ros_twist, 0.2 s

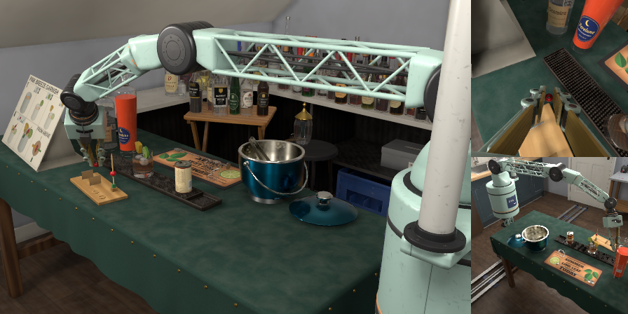R 1251 33 819, 42 -36 -83, -65 -76 -1, 18. Base. Camera -292 931 1470, 65 -68 -35, -72 -70 1

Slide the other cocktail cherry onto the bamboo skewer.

twist: {linear: {x: -0.097, y: 0.031, z: 0.163}, angular: {x: 0.00, y: 0.01, z: -0.65}}
gripper: {position: 0.017}
cmd_vel: {linear: {x: 0.000, y: 0.000}, angular: {z: 0.00}}
